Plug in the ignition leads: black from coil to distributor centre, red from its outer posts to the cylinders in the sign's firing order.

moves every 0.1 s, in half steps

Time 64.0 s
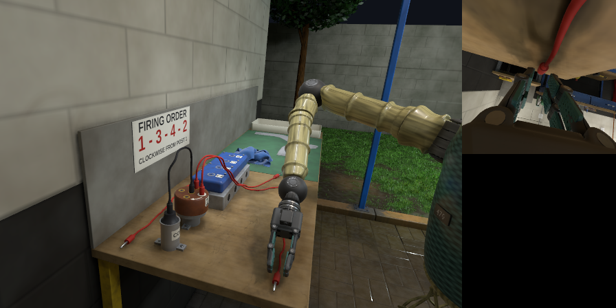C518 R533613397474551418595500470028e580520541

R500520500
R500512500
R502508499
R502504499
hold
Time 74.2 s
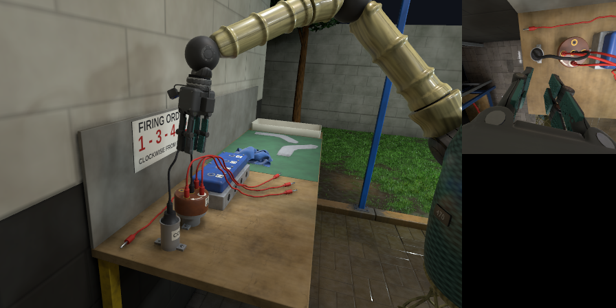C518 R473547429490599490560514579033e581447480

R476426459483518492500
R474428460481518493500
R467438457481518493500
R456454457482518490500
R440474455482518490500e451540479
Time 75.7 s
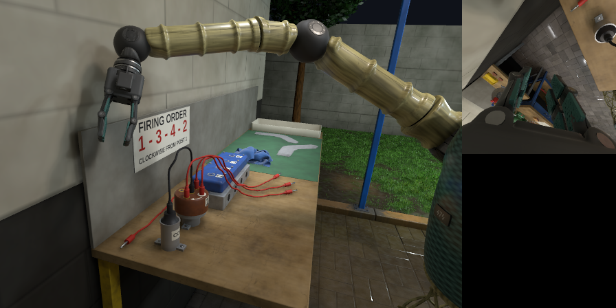C518 R434538403496583445593523527041e551478469

R497582535483520492500
R496582534483518492500
R496582531483518492500
R497580533481518493500e496550560
R498580534481518493500e496556560
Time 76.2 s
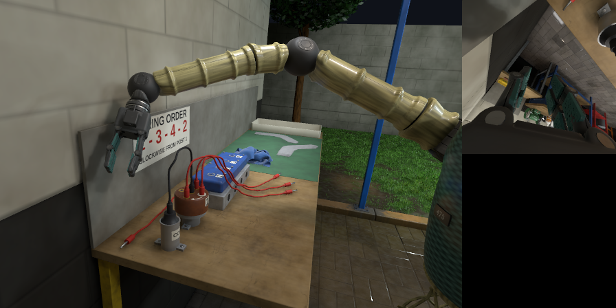C518 R432560412491574433598518507041e550489483

R496580534483518492500e496558553
R494580532483518492500
R496578531483516492500
R498576530483516492500
R497570528484516494500
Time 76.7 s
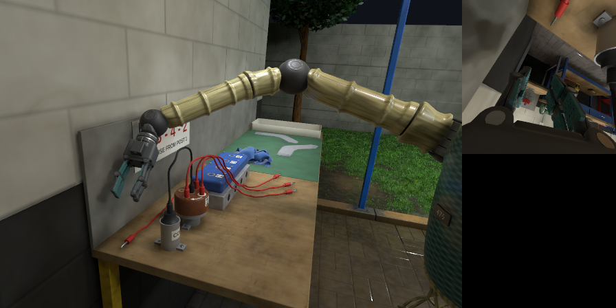C518 R431581421485563424599510489041e549505496

R497568528484516494500
R497568528484516494500
R497570528486516493500
R496566524487514494500
R497562518491510497500
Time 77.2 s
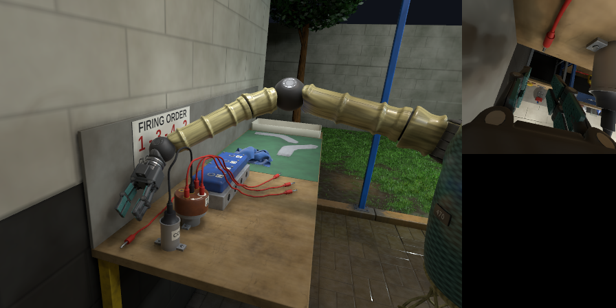C518 R430598428478554419597502475041e549520504

R499546510494506499500
R501528502
R501514497
R499506498
hold
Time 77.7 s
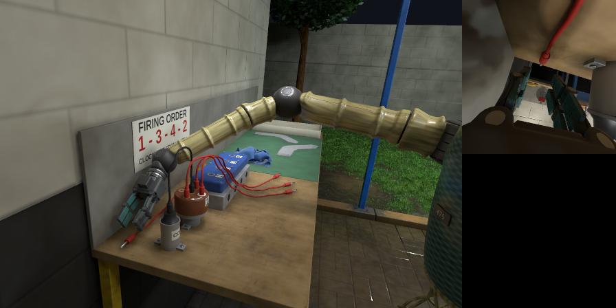C518 R430607430476551418596500472041e549526505

hold
hold
R501508497500500500492
R498518497500498500487
R495530496e492528491
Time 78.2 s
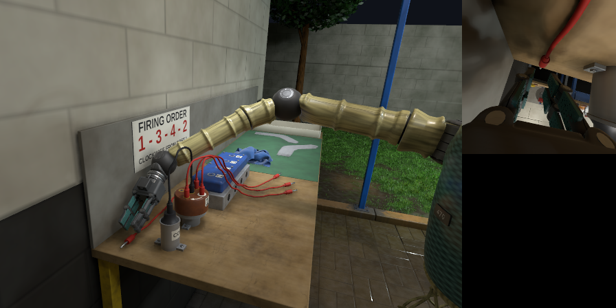C518 R429609430476551418596500472027e549528504

R496534498e491532494
R499530498e496524498
R500520500e496516498
R502514499502500499500e498508497
R500508500
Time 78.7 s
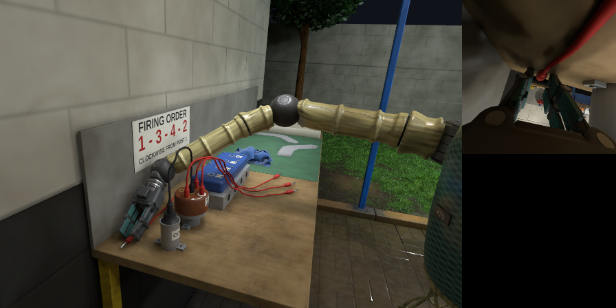C518 R429616430477552418596500473028e547533503

R500502500
R500502500500500500472
R500502500
hold
hold
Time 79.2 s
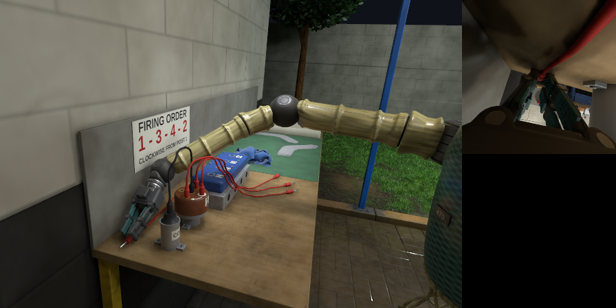C518 R429616430477551418596500473015e547533503

hold
hold
R502492499
R503482501502500499500
R503466505507502496500
R510458508513506491500
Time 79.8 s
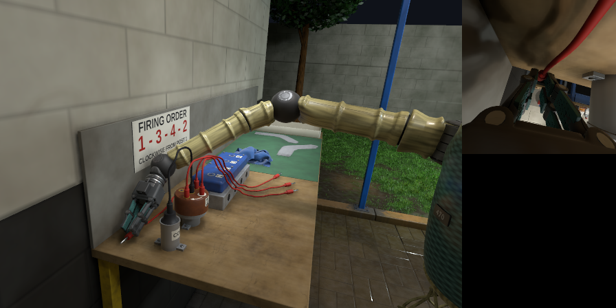C518 R429612431477554419596499471015e548529503

R517456515524510482500
R522458524534512476500
R525460527541514471500
R525462527543514470500
R526462529544514472500
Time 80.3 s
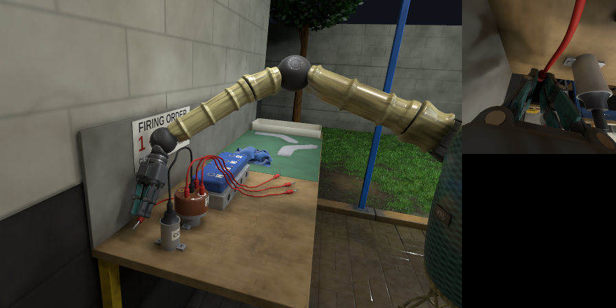C518 R435602436483578440591489460015e549500492

R527462530544516472500e501406405
R528462529543516470500
R526462529543514470500
R526460529543514470500
R526460526543516470500
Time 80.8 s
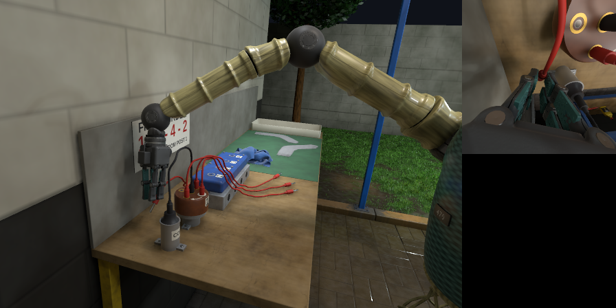C518 R443591445502598478579485441015e549481467

R527460528543516470500
R527460528543514470500
R526462526543514470500
R526462526543516470500
R526462526543516470500
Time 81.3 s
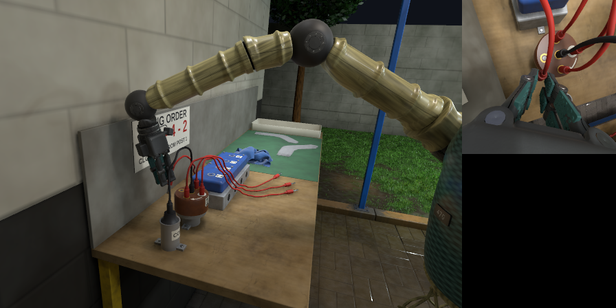C518 R450581453527596513566491425015e547480444

R527464523541514471500e481536445
R525476520534512476500
R524494518526508481500
R519508514514504489500
R512514507
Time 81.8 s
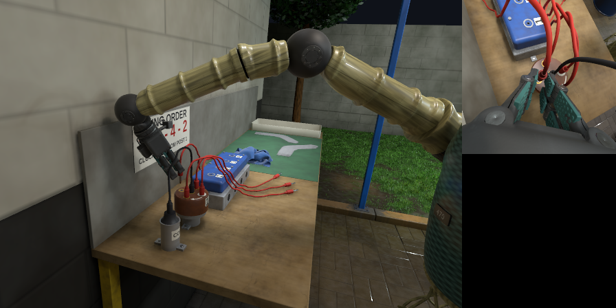C518 R455578458543585531559499419015e544487434

R507510503502500499500
R504506500
R502502499
hold
hold
R502504499
